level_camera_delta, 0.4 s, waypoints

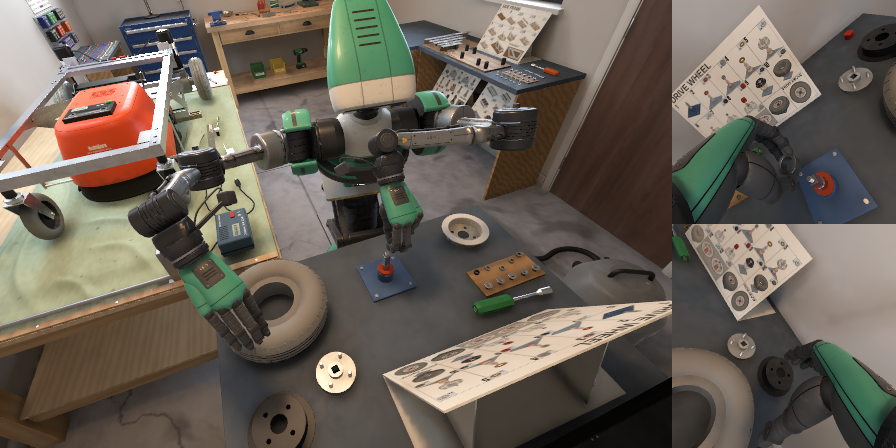R -203 491 299, 0 100 0, 74 0 -68, 96, tips 15 -12 123, 21 106 124, 4 106 125, -13 107 122, -28 104 102. L 94 535 498, -1 100 -1, -33 1 94, 22, tips 16 -28 124, 24 -66 125, 6 -65 125, -10 -42 56, -22 -42 51. Base. Camera 690, -5 69 73, 100 7 0

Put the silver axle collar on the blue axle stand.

R500500500 L490539516501500500485t501487497i499507499m500506498r500500500l501501501 B500500500
